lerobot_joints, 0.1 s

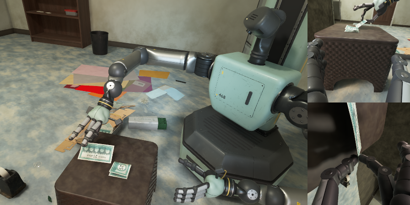R joints 87 55 -86 99 -45 -12 89, 711 -205 311, 65 37 -67, 49 48 73, 0, tips 0 -9 146, 23 78 145, 0 6 148, -23 87 142. L joints -9 54 -31 131 3 -1 128, 475 83 267, 69 -72 -1, -72 -69 0, 126, tips 0 76 145, 23 -74 147, 0 -74 147, -23 -74 147. Torso joints 6. Camera 857 370 841, -53 -68 -51, -81 57 8
{"right_j1.pos": 87.3, "right_j2.pos": 55.0, "right_j3.pos": -86.1, "right_j4.pos": 99.0, "right_j5.pos": -44.7, "right_j6.pos": -11.6, "right_j7.pos": 88.6, "right_grip.pos": 0, "right_thumb_x.pos": 0.0, "right_thumb_y.pos": -9.1, "right_thumb_z.pos": 146.2, "right_index_x.pos": 23.0, "right_index_y.pos": 77.8, "right_index_z.pos": 144.8, "right_middle_x.pos": 0.0, "right_middle_y.pos": 6.2, "right_middle_z.pos": 148.4, "right_ring_x.pos": -23.0, "right_ring_y.pos": 86.7, "right_ring_z.pos": 141.5, "left_j1.pos": -9.2, "left_j2.pos": 54.0, "left_j3.pos": -30.6, "left_j4.pos": 130.9, "left_j5.pos": 3.3, "left_j6.pos": -0.7, "left_j7.pos": 127.5, "left_grip.pos": 100, "left_thumb_x.pos": 0.0, "left_thumb_y.pos": 75.7, "left_thumb_z.pos": 144.9, "left_index_x.pos": 23.0, "left_index_y.pos": -74.1, "left_index_z.pos": 146.5, "left_middle_x.pos": 0.0, "left_middle_y.pos": -74.1, "left_middle_z.pos": 146.5, "left_ring_x.pos": -23.0, "left_ring_y.pos": -74.1, "left_ring_z.pos": 146.5, "t1.pos": 6.1}

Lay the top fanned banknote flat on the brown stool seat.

{"right_j1.pos": 86.2, "right_j2.pos": 57.3, "right_j3.pos": -86.1, "right_j4.pos": 101.0, "right_j5.pos": -43.7, "right_j6.pos": -11.7, "right_j7.pos": 87.9, "right_grip.pos": 0, "right_thumb_x.pos": 0.0, "right_thumb_y.pos": 2.6, "right_thumb_z.pos": 141.3, "right_index_x.pos": 23.0, "right_index_y.pos": 78.6, "right_index_z.pos": 144.5, "right_middle_x.pos": 0.0, "right_middle_y.pos": -12.5, "right_middle_z.pos": 139.4, "right_ring_x.pos": -23.0, "right_ring_y.pos": 88.8, "right_ring_z.pos": 140.0, "left_j1.pos": -9.1, "left_j2.pos": 54.0, "left_j3.pos": -30.7, "left_j4.pos": 130.9, "left_j5.pos": 3.3, "left_j6.pos": -0.7, "left_j7.pos": 127.5, "left_grip.pos": 100, "left_thumb_x.pos": 0.0, "left_thumb_y.pos": 75.8, "left_thumb_z.pos": 144.9, "left_index_x.pos": 23.0, "left_index_y.pos": -74.1, "left_index_z.pos": 146.5, "left_middle_x.pos": 0.0, "left_middle_y.pos": -74.1, "left_middle_z.pos": 146.5, "left_ring_x.pos": -23.0, "left_ring_y.pos": -74.1, "left_ring_z.pos": 146.5, "t1.pos": 6.1}
